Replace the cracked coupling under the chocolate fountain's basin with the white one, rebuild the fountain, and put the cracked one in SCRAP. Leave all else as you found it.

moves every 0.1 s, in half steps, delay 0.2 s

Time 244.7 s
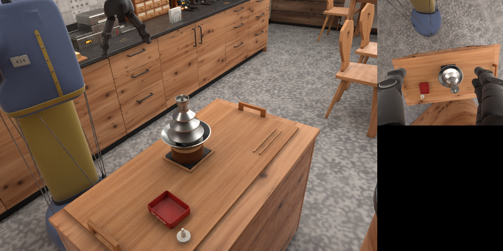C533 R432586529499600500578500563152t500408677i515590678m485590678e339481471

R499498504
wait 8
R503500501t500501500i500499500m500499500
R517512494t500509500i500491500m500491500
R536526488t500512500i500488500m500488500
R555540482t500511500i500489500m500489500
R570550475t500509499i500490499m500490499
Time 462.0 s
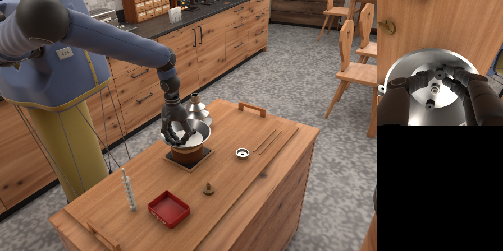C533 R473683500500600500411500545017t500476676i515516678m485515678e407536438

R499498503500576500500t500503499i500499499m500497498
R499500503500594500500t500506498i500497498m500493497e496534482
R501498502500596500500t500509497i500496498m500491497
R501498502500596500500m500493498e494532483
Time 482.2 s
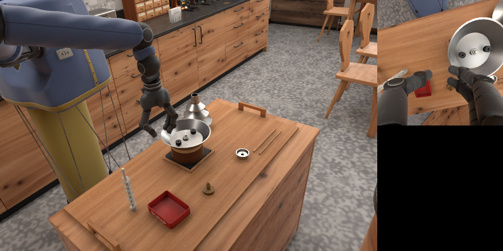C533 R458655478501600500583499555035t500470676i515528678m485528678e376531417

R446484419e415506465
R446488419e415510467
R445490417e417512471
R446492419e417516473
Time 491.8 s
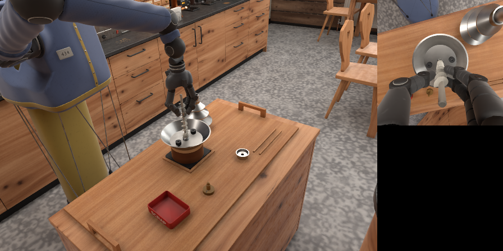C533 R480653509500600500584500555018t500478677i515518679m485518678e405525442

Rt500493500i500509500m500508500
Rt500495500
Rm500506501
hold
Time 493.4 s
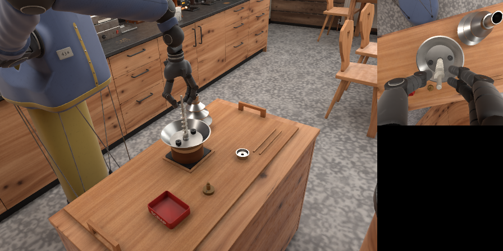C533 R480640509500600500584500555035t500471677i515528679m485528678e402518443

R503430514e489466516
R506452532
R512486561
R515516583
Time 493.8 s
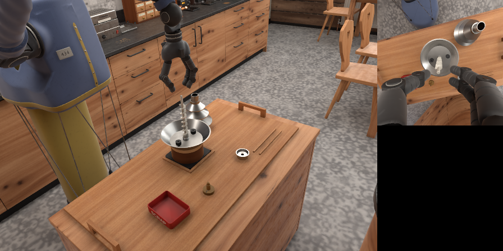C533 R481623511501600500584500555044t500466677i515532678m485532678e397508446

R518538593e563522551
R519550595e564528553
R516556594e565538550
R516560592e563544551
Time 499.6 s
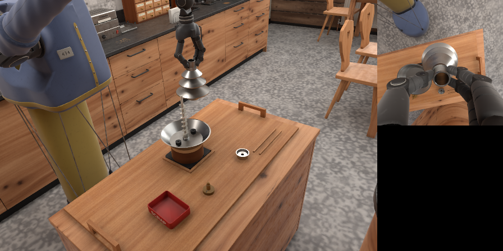C533 R491620560501600500584499555026t500476676i515524678m485525678e421507480

R484418434e432430487
R484422427e429434484
R484432419e428438486
R482440415e434456478
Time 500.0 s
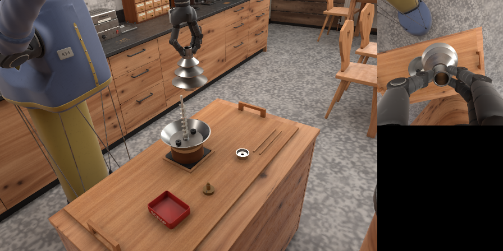C533 R489602547501600500584500555026t500476676i515524678m485525678e407493475

R483446411e443474468
R484456408e450484464
R484468413e456490464
R484482425e466496467
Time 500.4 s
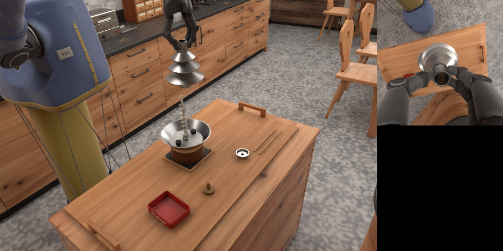C533 R485589528500600500584499555026t500476676i515524678m485525678e391482469

R487498441e478504472
R494518468e496512480
R497532492e510518486
R499534503e515520489
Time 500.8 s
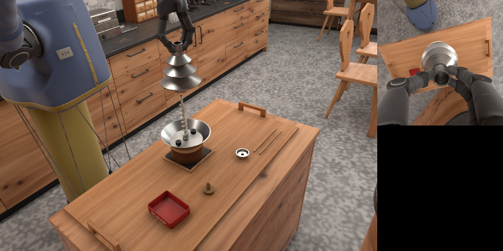C533 R482586510500600500584499555026t500476676i515524678m485525678e382482460

R499530504e513518489
R499520503e509516491
R497512503e508512493
Re505506496
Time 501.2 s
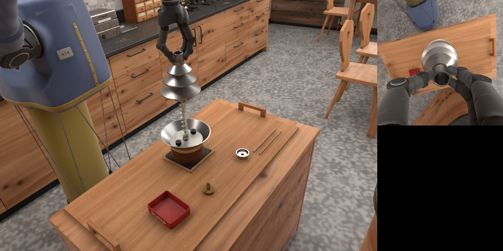C533 R482595508500600500584500555026t500476676i515524678m485525678e384485458

hold
R499492504
hold
hold
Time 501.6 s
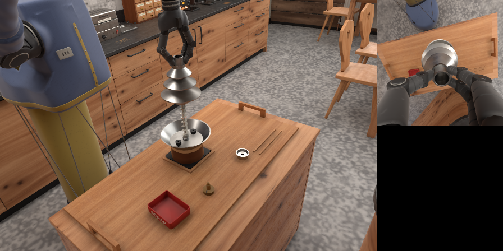C533 R481597508500600500584500555026t500476676i515524678m485525678e385486457

hold
hold
hold
hold
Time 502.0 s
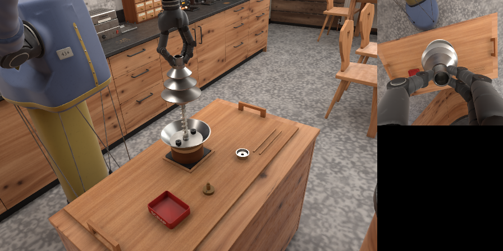C533 R481597508500600500584500555026t500476676i515524678m485525678e385486457

hold
hold
R499492504
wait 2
R497492505
R501494508
R501496510
R501498510
R500502506
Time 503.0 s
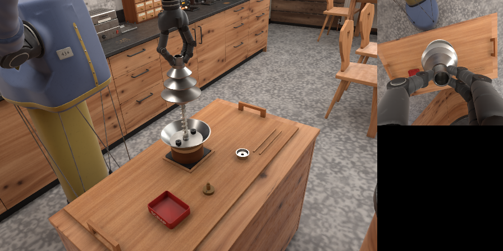C533 R481597509500600500584500555026t500476676i515524678m485525678e385486457

R499504503
R499504503
R499502503t500522491m500481493
R499492504
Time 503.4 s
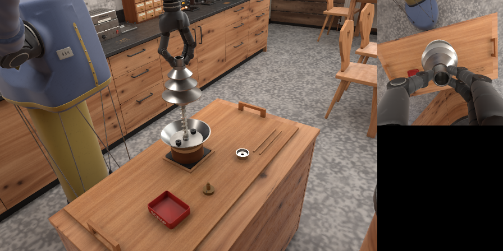C533 R482599509500600500584500555026t500476676i515524678m485525678e386487457

R499492504
hold
hold
hold
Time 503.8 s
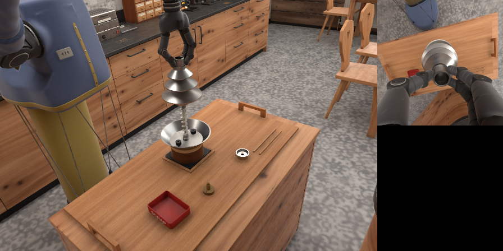C533 R482599509500600500584500555026t500476676i515524678m485525678e387488457

hold
hold
R499488504
R499484503
hold
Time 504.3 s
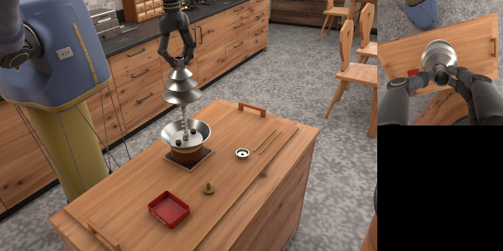C533 R482599509500600500584500555026t500476676i515524678m485525678e387488457

R497490505
hold
hold
hold
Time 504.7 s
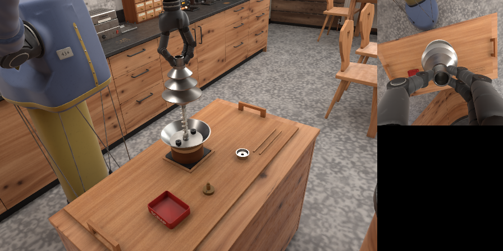C533 R482598509500600500584500555026t500476676i515524678m485525678e386487457

hold
hold
hold
R499496503
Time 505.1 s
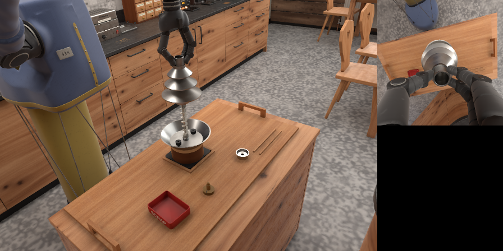C533 R482598510500600500584500555026t500476676i515524678m485525678e386487457

R499500504
R499502504
R499502504
R499502503
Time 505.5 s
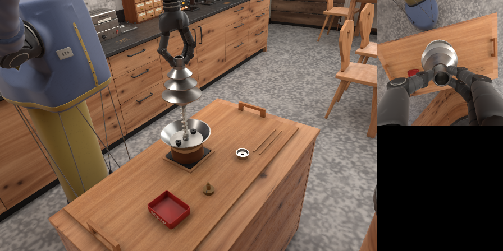C533 R482599509500600500584500555026t500476676i515524678m485525678e386488457

R499502503
R499502504
R499502504
R499502504
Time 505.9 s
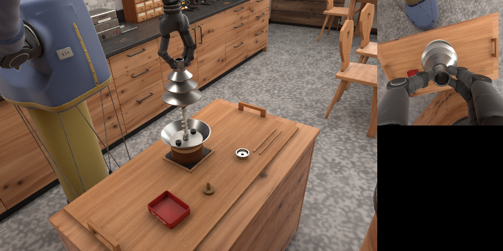C533 R482601509500600500584500555026t500476676i515524678m485525678e387489456

R499500503
R499498503
hold
hold
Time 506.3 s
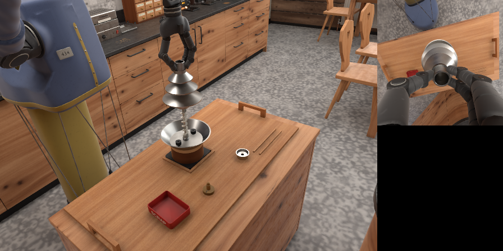C533 R482603510500600500584500555026t500476676i515524678m485525678e388490455

hold
R497514505
R497538505e516522491
R499554503e522530489
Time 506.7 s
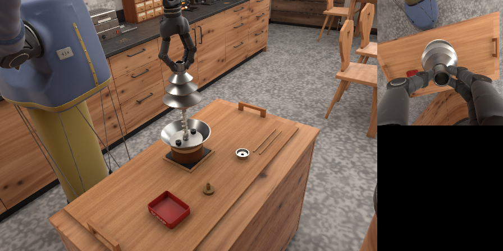C533 R482604510500600500584500555026t500476676i515524678m485525678e388490455

R497558505e523534486
R497560505e525536485
R497558503e525536487
R497558503e523536488
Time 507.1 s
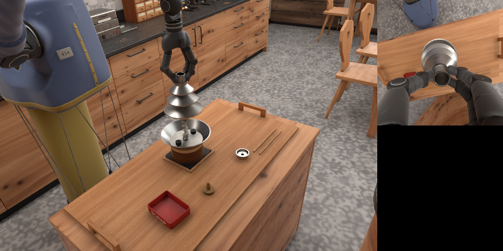C533 R481618510500600500584500555026t500476676i515524678m485525678e392496453

R499556504e522536491
R499546504e520534491
R499536503e516528492
R499524503e511520494
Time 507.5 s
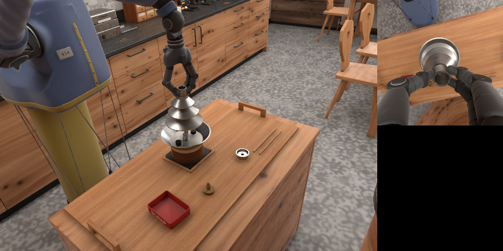C533 R481632510500600500584500555026t500476676i515524678m485525678e397503451

R497514503e509514497
Re506508498
hold
hold
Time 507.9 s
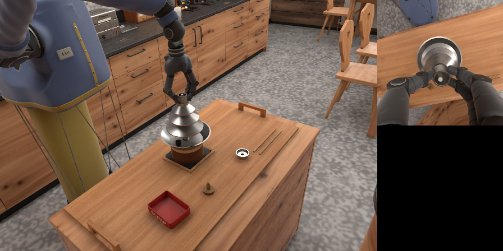C533 R481638510500600500584500555026t500476676i515524678m485525678e400508449

Rm500480492
R501498502
R501502502
R499504504
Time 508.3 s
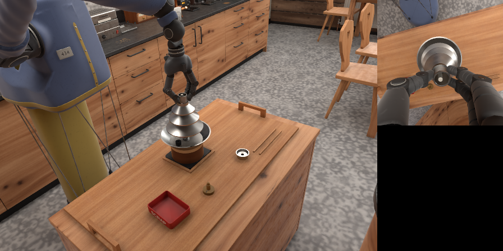C533 R481638510500600500584500555026t500476676i515524678m485525678e400508449

R499504504
R497502503
R497502503
R499502503
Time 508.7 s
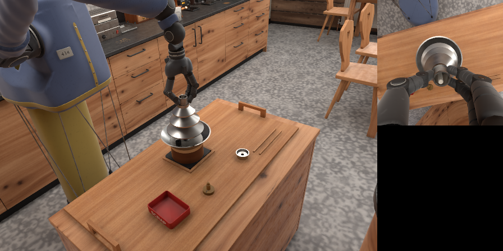C533 R481640510500600500584500555026t500476676i515524678m485525678e401509449

R499502504
R499502504
R499502503
R499502503
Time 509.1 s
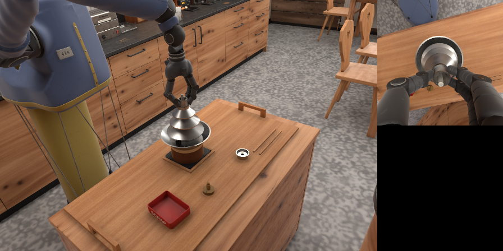C533 R481643510500600500584500555026t500476676i515524678m485525678e402511448

R499502503
R499504503
R499504504
R499502504e505504503
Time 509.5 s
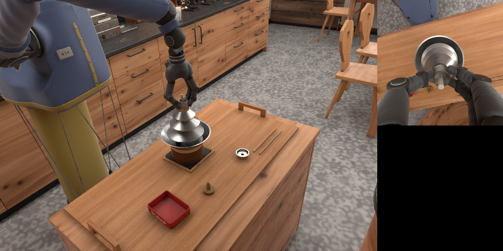C533 R481645510500600500584500555026t500476676i515524678m485525678e402512448

R499494503e502504499
hold
hold
R499494504
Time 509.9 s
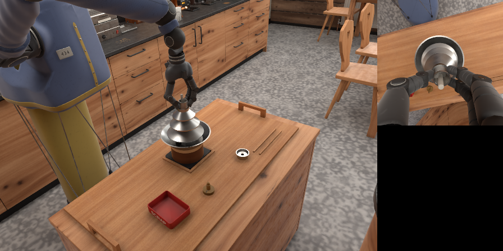C533 R481645510500600500584500555026t500476676i515524678m485525678e402512448

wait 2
R499492503t500519493i500483495m500482493
R499496503t500509497i500492498m500492497
Rt500499500i500501500m500501500
Rt500498500i500502500m500502500
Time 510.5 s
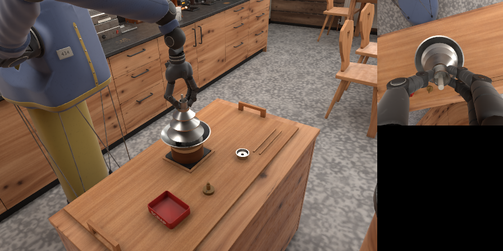C533 R481645510500600500584500555026t500476676i515524678m485525678e402512448

Rt500498500i500503500m500503500
Rt500497500i500504500m500504500
Rt500494500i500507500m500506500
Rt500494500
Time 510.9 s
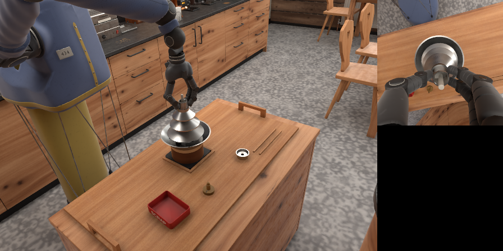C533 R481644510500600500584500555032t500472677i515526678m485527678e402512448

Rt500495500m500503500
Rt500498500
hold
Rt500501500
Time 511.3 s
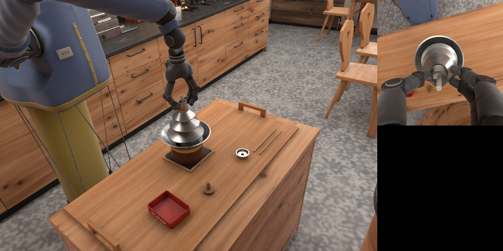C533 R481644510500600500584500555045t500465677i515532678m485532678e402512448

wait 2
R499472504
R499446504t500496500i500504500m500504500
R499426503t500488500i500512500m500512500e477462508
R499420503e475456513
